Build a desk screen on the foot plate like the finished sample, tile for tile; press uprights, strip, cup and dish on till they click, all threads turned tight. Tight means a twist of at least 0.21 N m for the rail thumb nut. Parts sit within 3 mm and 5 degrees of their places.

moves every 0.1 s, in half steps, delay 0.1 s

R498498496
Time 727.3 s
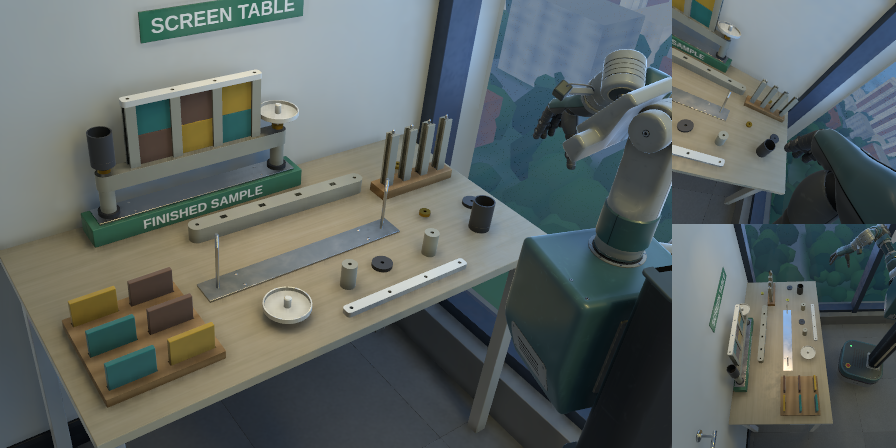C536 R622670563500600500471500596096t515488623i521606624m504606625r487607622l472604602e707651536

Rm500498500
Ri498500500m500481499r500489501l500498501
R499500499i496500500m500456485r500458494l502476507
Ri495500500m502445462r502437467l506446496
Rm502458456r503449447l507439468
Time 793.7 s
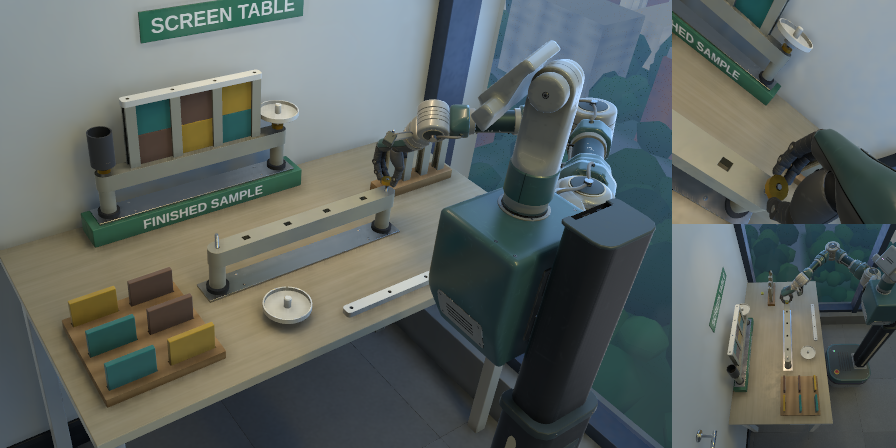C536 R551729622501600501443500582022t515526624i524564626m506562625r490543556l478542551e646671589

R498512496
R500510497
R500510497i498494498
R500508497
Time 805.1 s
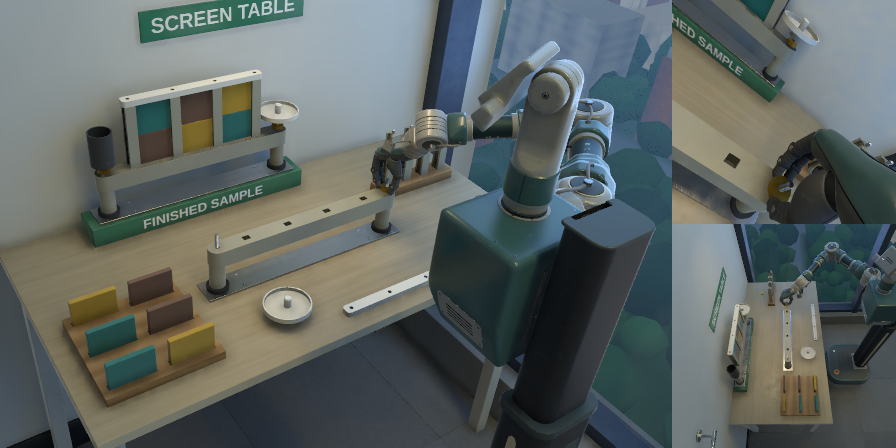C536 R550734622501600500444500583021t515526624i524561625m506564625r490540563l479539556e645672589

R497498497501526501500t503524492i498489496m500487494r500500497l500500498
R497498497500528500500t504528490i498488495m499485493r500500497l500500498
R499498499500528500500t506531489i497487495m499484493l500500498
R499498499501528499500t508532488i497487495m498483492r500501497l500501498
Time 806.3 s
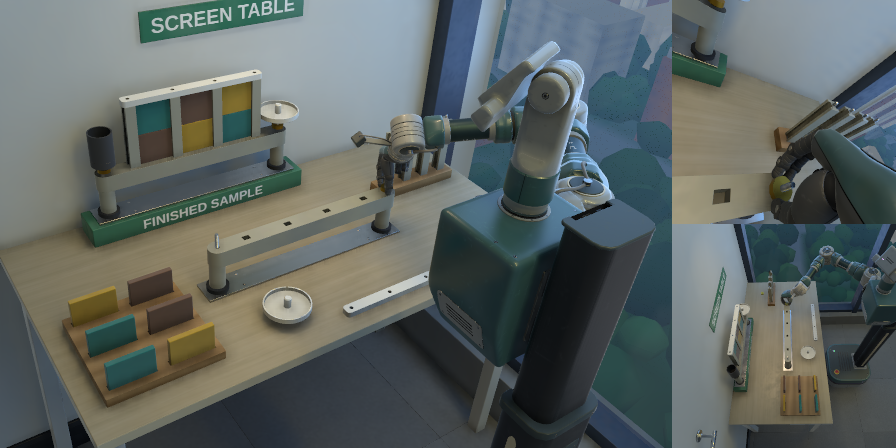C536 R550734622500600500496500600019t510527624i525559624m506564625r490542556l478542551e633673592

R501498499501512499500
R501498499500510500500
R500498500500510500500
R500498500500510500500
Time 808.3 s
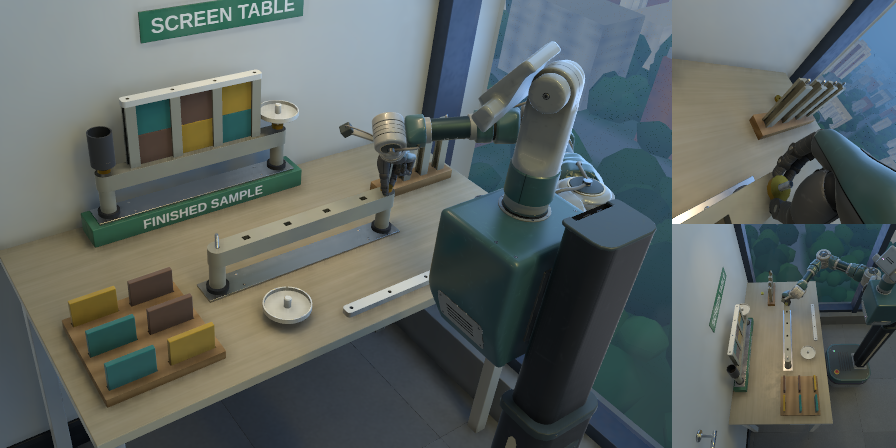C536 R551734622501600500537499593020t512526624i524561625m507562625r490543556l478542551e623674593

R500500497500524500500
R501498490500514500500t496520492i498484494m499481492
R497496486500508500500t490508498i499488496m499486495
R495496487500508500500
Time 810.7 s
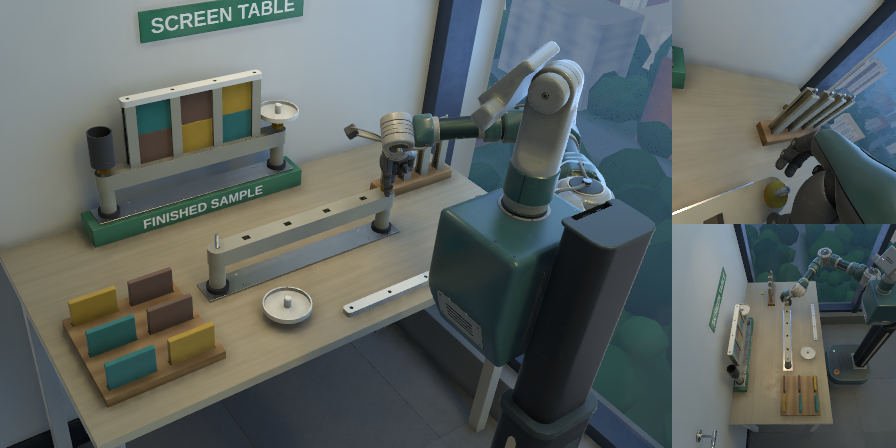C536 R551734624500600501522499598045t509513624i524574626m507572625r490540566l479539559e628674593

R500498497500460500500t504505500i500499500
R500498497500460500500
R499500499499460501500
R499500499499460501500t500502501
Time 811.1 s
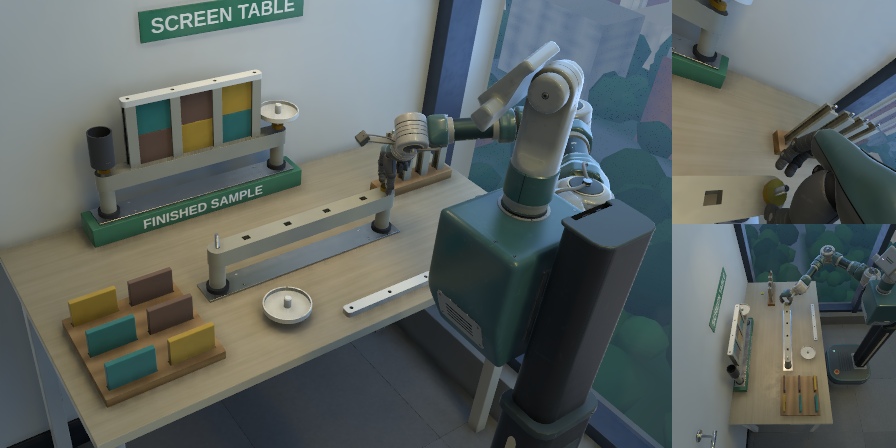C536 R551734623500600501488499599039t515519624i524573626m507573625r490540566l479539560e635673592

R501500499500460500500t500503501
R501498499500460500500
R500498497500460500500
R499498499500460500500t499503499
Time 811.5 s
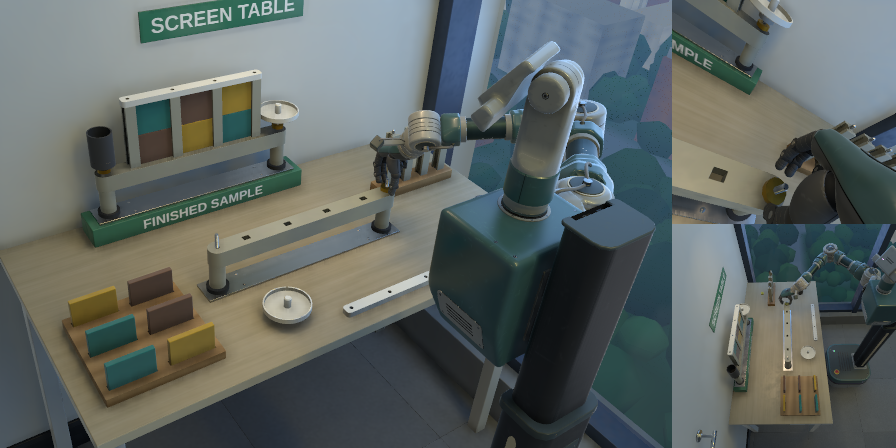C536 R551734623500600500460500592039t516519625i524573626m507573625r490540566l479539560e642673590

R499498499500464500500t499503499
R501498499500480500500t499503499
hold
hold
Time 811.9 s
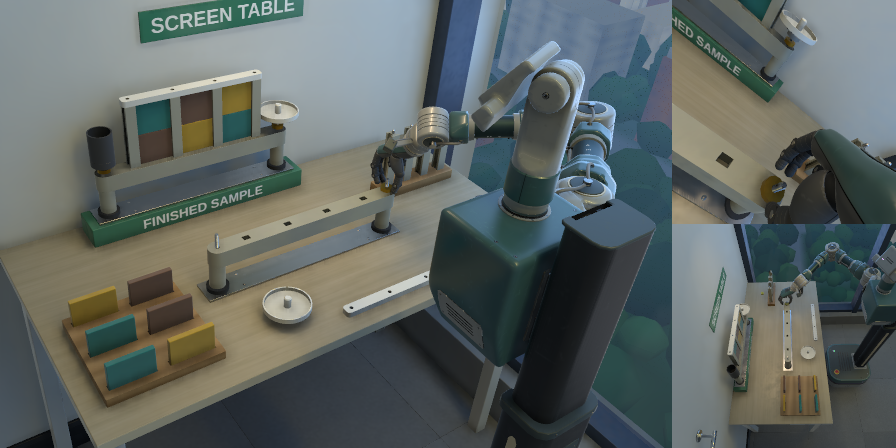C536 R551734624501600500442500582037t515521624i524573626m507573625r490540566l479539560e646673589

R492500485i500498500m500499500
R486500474t501504500
R478498474t501510498i499495499m499495499r500500498l500500498
R473498476t502517496i499491498m499492498r500500497
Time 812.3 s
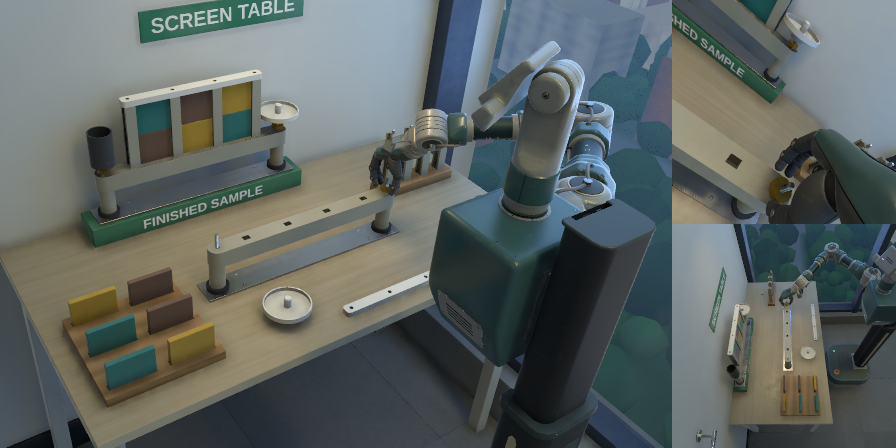C536 R550734621500600500442500582032t515524624i524571625m507572625r490540566l479539559e645673589

R475500471t500497500i500501500m500500501r500500501l500500501
R484500467i501503501m500503501r500500502l500500501
R522498476
R558498493
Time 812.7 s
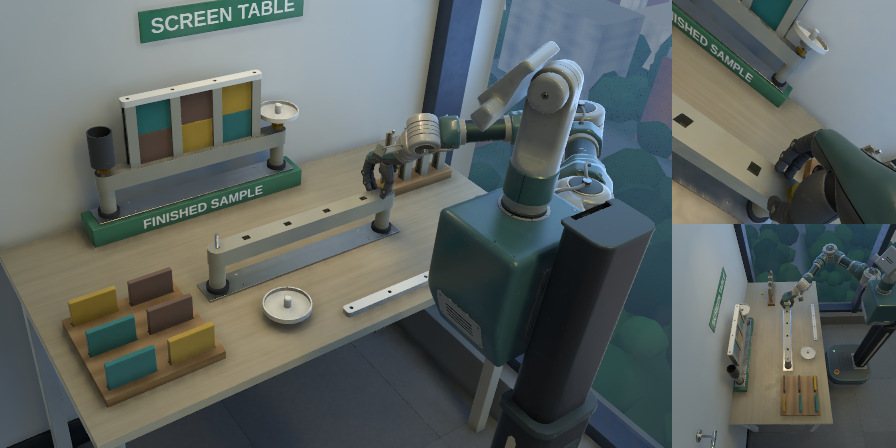C536 R545734615500600500442500582030t515525624i524570625m506570625r490540566l478539559e642673590

R571500530
R559502563e545494484
R511504567m495487498e487494505
R455504534i497494499m498490498e440500521
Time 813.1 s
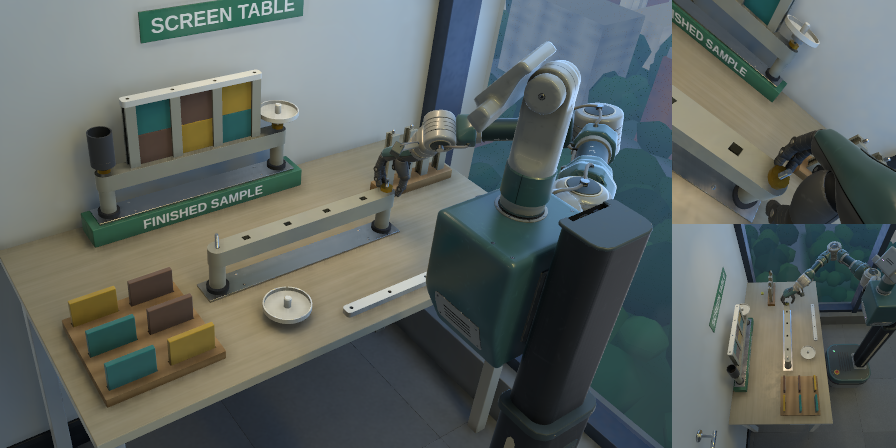C536 R555734622500600500441500581037t515523624i526576626m507574626r490540566l478539559e651673587

R428498472500500500500m500498499e433500523
R450498427m500501500
R505496439t504506500
R554498479t501502500
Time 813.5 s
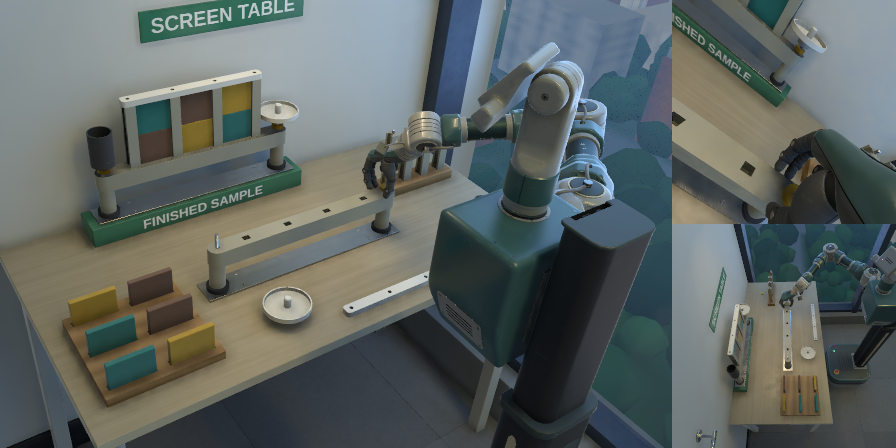C536 R546734616500600500442500581034t515522624i524571625m506570625r490540566l478539559e642672590

R573500529
R561502561
R511504567m495488497
R456504536m498490497
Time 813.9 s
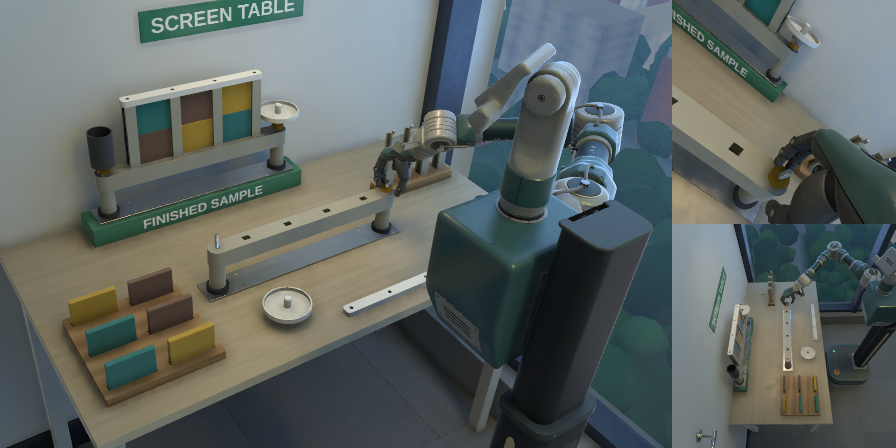C536 R555734622500600500441500581037t515523624i526576626m507574626r490540566l478539559e651672587

R428500472i499497500m500498500
R450498427i499500500m500501501
R505496439t504506500
R556498481t501502500e554494482
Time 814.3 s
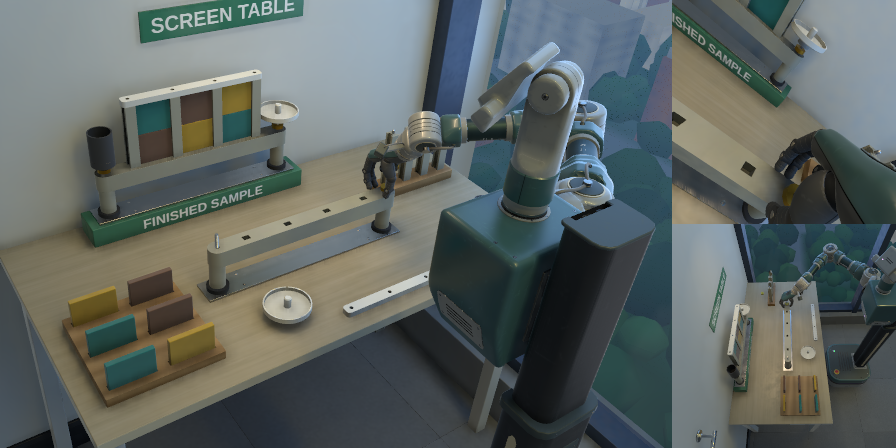C536 R546734616500600500442500581033t515522624i524571625m506570625r490540566l478539559e642673590

R573498529e564494477
R561502561t500499500e542496484
R511506567m495487497e487498505
R456504539i497494499m498489497
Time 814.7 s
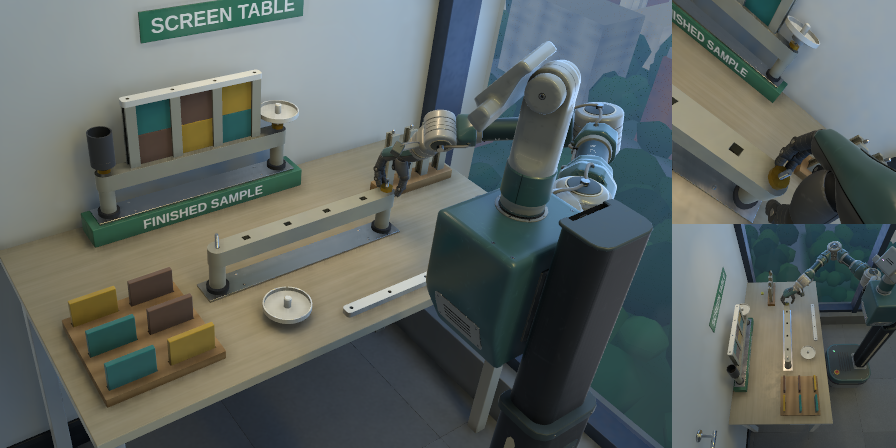C536 R555734622500600500441500581037t515523624i525576626m507574626r490540566l478539559e651672587

R433498490m500498499
R457496461i500499500m500501501
R493496469t505508500m500502501
R521498492
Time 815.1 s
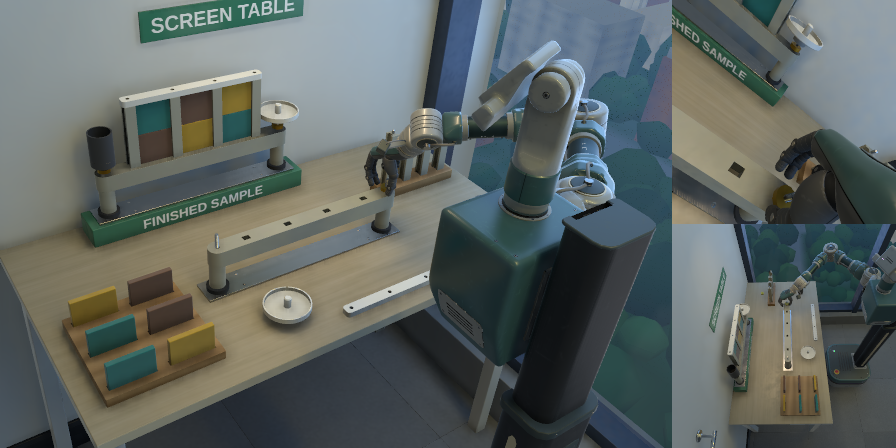C536 R547734622500600500442500581037t513519625i523571625m506569625r490540566l478539559e643672590

R524500503t501502500m500501500
hold
Rt500499500
hold
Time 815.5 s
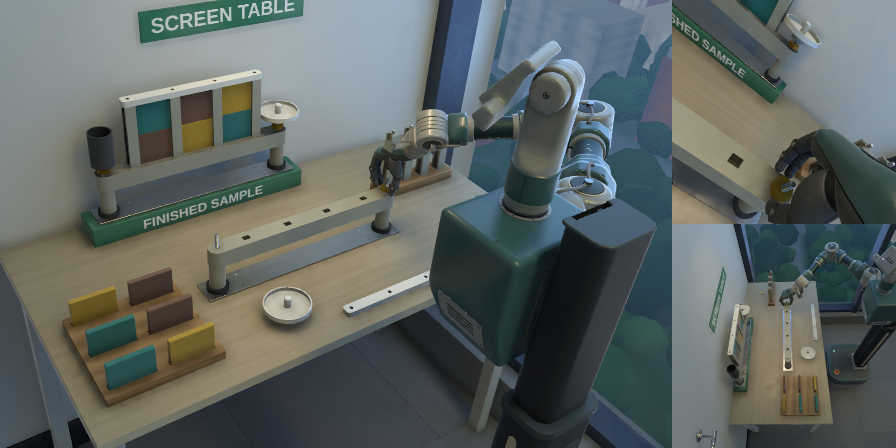C536 R550734621500600500442500581032t516523624i523571625m506571625r490540566l478539559e645672589

hold
R501498499
Rt500505500i500495500m500495500
hold
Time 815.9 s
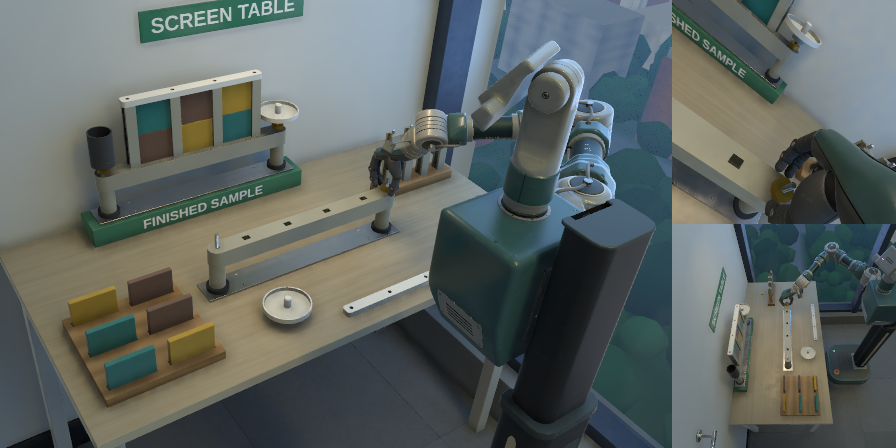C536 R550734621500600500442500581033t515523624i523571625m506571625r490540566l478539559e645672589

Rt500505500i500495500m500495500
Rt500505500i500495500m500499500
R500500497t499500500i500495500
Ri500495500
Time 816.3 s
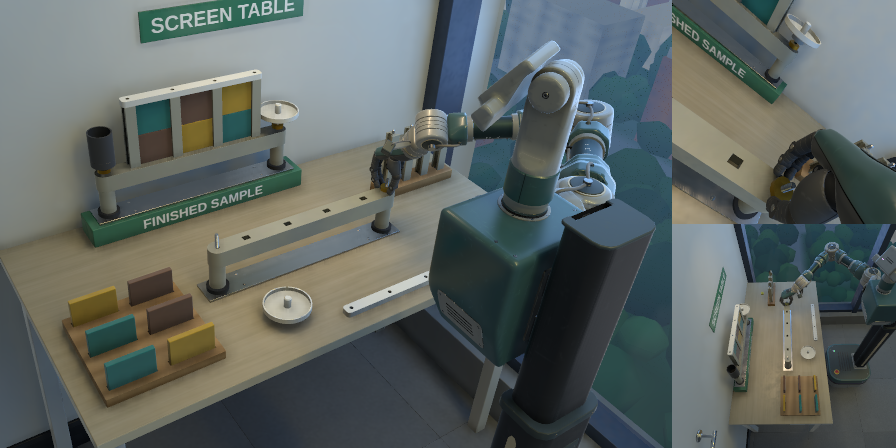C536 R550734621500600500442500581024t516527625i523564626m506568626r490540566l478539559e645672589

Ri500494500
Rt500509498i500497499m500496499
Rt502521494i499493497m500491497r500500497l501500498
Rt502525492i498492496m499489496
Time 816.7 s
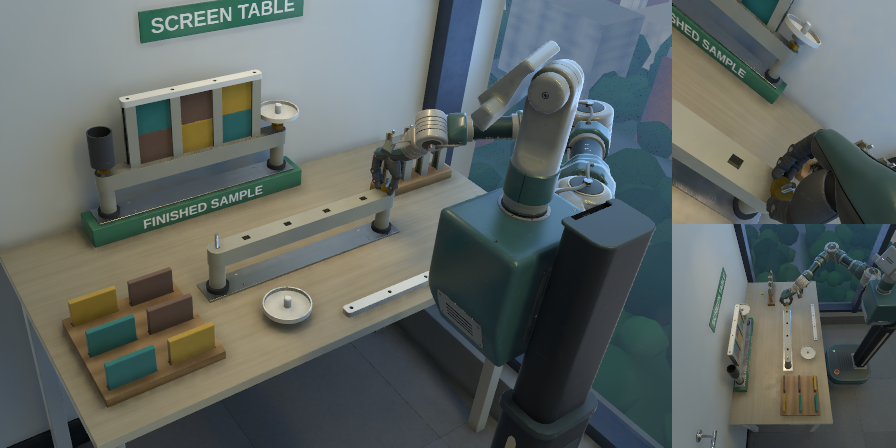C536 R550734621500600500442500581021t515527625i524560626m506567626r490540566l478539559e645672589

R499498499500506500500m499489496r500500497l501500497
R499498499500518500500t501523492i498491497m499487495r500500497
R499498499500526500500t502525491i498490497m500485494r500500497l500500498
R500498500500528500500t502528489i498489496m500484493r500500497l500500498
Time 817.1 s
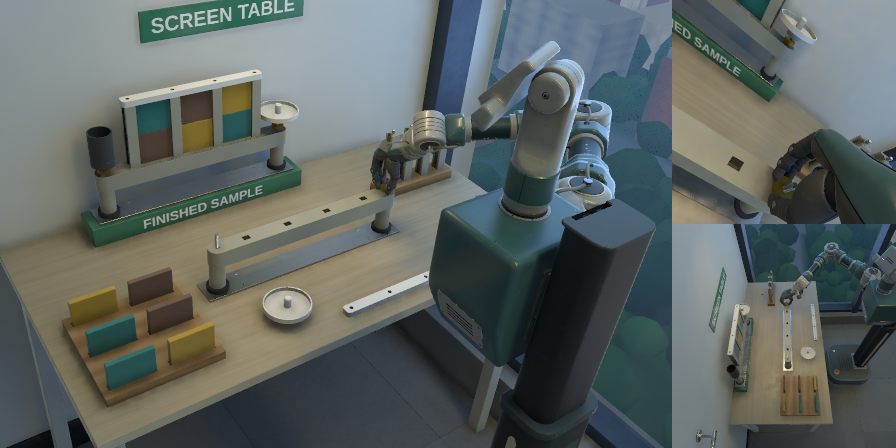C536 R549734621500600500448500586017t516531624i523558624m506567625r490540562l479540556e644672589

R500498500501528499500t503529488m500483493r500500497l500501498
R500498500501528499500l500501498
R500498500500528500500r500501497l500501498
R503498500500528500500
